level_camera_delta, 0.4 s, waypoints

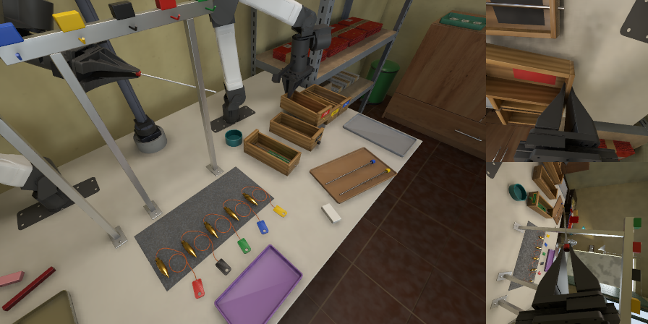R -253 227 489, 94 34 -6, 35 -93 10, 10. L 160 446 745, 7 100 5, -65 1 76, 7. Camera 1301, -1 74 67, 100 2 0

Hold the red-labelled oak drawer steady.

R500500500500501500495 L500460470488530488495
